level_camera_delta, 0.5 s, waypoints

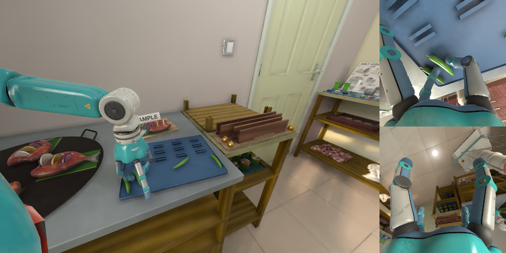R 435 -92 -163, 0 100 0, -77 0 64, 126, tips 0 -73 123, 72 0 123, 0 72 123, -72 0 123. L -154 314 304, 0 100 1, 83 0 56, 18, tips 0 16 123, 96 0 109, 0 -16 123, -96 0 108. Base. Head 40 27. Camera 331, 0 45 89, 100 0 0

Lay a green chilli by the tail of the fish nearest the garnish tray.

R500500500i500500500 L500501499500500500492t500496500i500500500m500504500r501500501 B500500500
